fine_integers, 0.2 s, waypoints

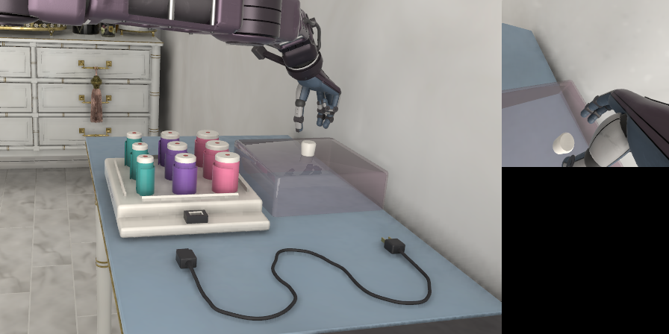R 688 -298 135, 0 1 -100, 95 -32 0, 56, tips 13 5 105, 20 73 105, 5 73 105, -8 34 55, -18 33 50. Base. Camera -449 -709 418, 87 40 -30, 44 -90 7
68844,-29787,13496,-25493,-18305,-100,5562,1264,517,10450,2016,7349,10545,497,7328,10531,-800,3357,5532,-1786,3251,4996,0,0,0

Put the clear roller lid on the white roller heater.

68809,-29648,10904,-25500,-18481,-74,4581,1264,1017,10450,2016,6849,10545,497,6828,10531,-801,3356,5537,-1771,3253,5006,-4,-6,1
